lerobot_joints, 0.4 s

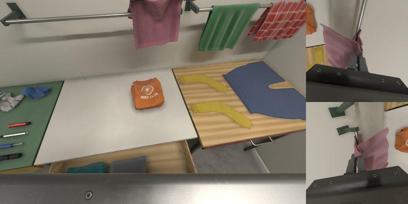R joints 121 17 -100 70 -57 -4 44, 765 -108 1412, 75 24 -61, -61 -11 -79, 6. L joints 129 2 -113 70 -65 -5 76, 736 62 1413, 79 3 -61, 60 11 79, 5. Torso joints 868. Base. Head 0 54. Camera 124 0 1553, 58 0 -81, 0 -100 0
{"right_j1.pos": 120.8, "right_j2.pos": 17.1, "right_j3.pos": -100.2, "right_j4.pos": 69.7, "right_j5.pos": -57.3, "right_j6.pos": -3.8, "right_j7.pos": 44.1, "right_grip.pos": 5, "left_j1.pos": 129.2, "left_j2.pos": 1.8, "left_j3.pos": -113.1, "left_j4.pos": 69.9, "left_j5.pos": -64.9, "left_j6.pos": -5.2, "left_j7.pos": 76.1, "left_grip.pos": 5, "t1.pos": 867.5, "forward.pos": 0.0, "left.pos": 0.0, "turn_left.pos": 0.0, "pan.pos": 0.0, "tilt.pos": 54.4}

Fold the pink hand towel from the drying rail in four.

{"right_j1.pos": 126.4, "right_j2.pos": 22.6, "right_j3.pos": -97.6, "right_j4.pos": 84.4, "right_j5.pos": -65.4, "right_j6.pos": -2.1, "right_j7.pos": 53.3, "right_grip.pos": 2, "left_j1.pos": 134.8, "left_j2.pos": 4.0, "left_j3.pos": -107.7, "left_j4.pos": 81.8, "left_j5.pos": -72.6, "left_j6.pos": -1.6, "left_j7.pos": 85.0, "left_grip.pos": 0, "t1.pos": 867.3, "forward.pos": 0.0, "left.pos": 0.0, "turn_left.pos": 0.0, "pan.pos": 0.0, "tilt.pos": 54.4}
